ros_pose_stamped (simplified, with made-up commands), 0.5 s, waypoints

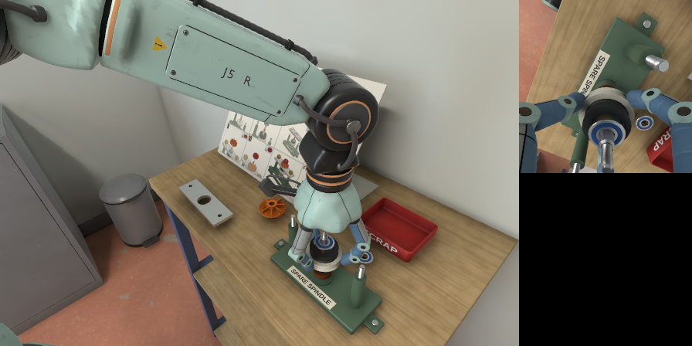R 440 -199 80, -1 1 -100, 100 -2 -1, 51, tips 0 -32 146, 30 16 146, -30 17 146. Base. Camera 183 -404 486, 47 65 -59, 77 -63 -9
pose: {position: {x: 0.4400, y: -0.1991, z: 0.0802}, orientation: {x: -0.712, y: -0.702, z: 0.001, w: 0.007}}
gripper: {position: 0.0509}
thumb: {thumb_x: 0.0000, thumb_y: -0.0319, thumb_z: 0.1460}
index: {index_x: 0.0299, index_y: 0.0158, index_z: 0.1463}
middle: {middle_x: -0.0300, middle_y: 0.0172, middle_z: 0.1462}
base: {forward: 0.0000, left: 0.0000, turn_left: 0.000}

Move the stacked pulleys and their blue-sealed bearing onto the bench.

pose: {position: {x: 0.4396, y: -0.1958, z: 0.1559}, orientation: {x: -0.719, y: -0.695, z: 0.000, w: 0.005}}
gripper: {position: 0.0362}
thumb: {thumb_x: 0.0000, thumb_y: -0.0095, thumb_z: 0.1370}
index: {index_x: -0.0011, index_y: 0.0009, index_z: 0.1312}
middle: {middle_x: -0.0003, middle_y: 0.0008, middle_z: 0.1319}
base: {forward: 0.0000, left: -0.0001, turn_left: 0.000}
